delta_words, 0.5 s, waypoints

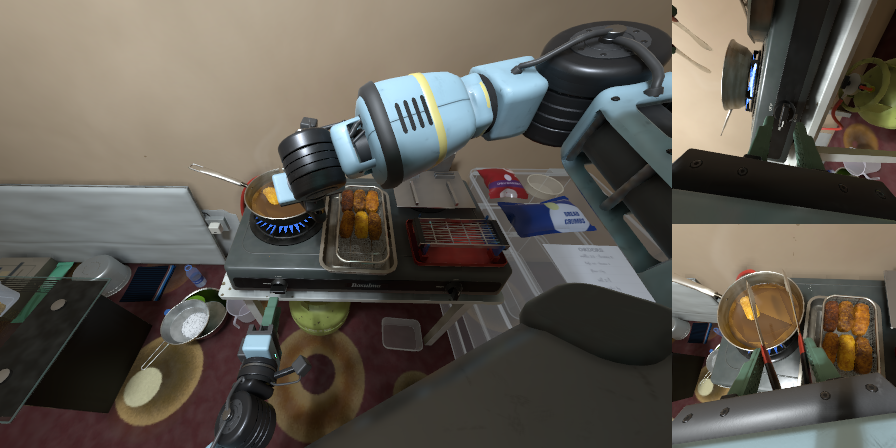R -60 340 381, -15 77 62, 96 -4 29, 55. L -140 541 221, 1 20 98, 1 98 -20, 28. Base. Head -24 49. Camera 1144, 0 75 66, 100 0 0

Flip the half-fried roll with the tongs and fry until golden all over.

R left 30 down 8 away 6 tipnear 4 ccw 10 tipright 1 close 1 L away 1 tipaway 0 B500500500
